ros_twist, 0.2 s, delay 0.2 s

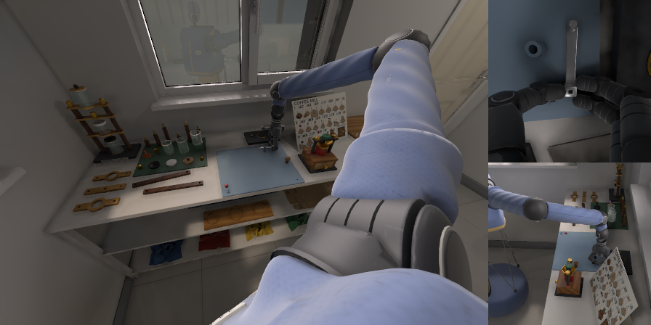R 643 -747 9, 0 0 -100, 79 -62 0, 11, tips 0 -17 157, 15 17 160, -15 15 159. Base. Camera 119 -63 627, 57 -48 -66, -65 -76 0

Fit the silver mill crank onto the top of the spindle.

twist: {linear: {x: -0.002, y: 0.002, z: 0.129}, angular: {x: 0.00, y: 0.00, z: 0.47}}
gripper: {position: 0.000}
thumb: {thumb_x: 0.000, thumb_y: 0.000, thumb_z: 0.000}
index: {index_x: 0.000, index_y: -0.005, index_z: 0.000}
middle: {middle_x: 0.000, middle_y: 0.000, middle_z: 0.000}
cmd_vel: {linear: {x: 0.000, y: 0.000}, angular: {z: 0.00}}
